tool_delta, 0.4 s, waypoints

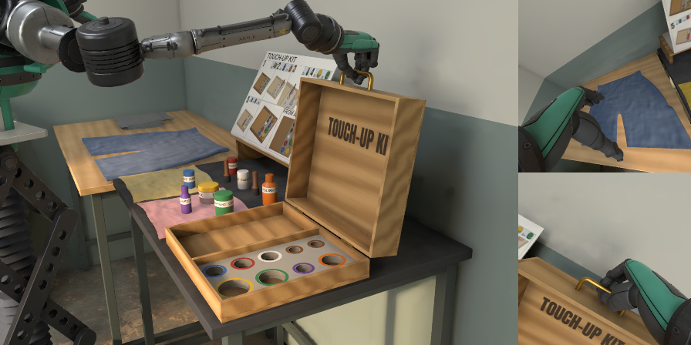R 200 148 1061, 27 87 41, 77 -45 45, 0, tips 16 45 123, 23 52 125, 5 41 121, -10 43 56, -22 42 50. L -536 126 1723, 0 100 0, -67 0 -74, 96, tips 15 12 123, 21 -106 124, 4 -106 125, -13 -107 122, -28 -104 102. Base. Camera 509, -1 31 95, 100 3 0

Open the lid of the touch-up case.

R502500498500500500500t500499500i500501500m500501500r500500500l500500500 L498501500500500500500 B500500500
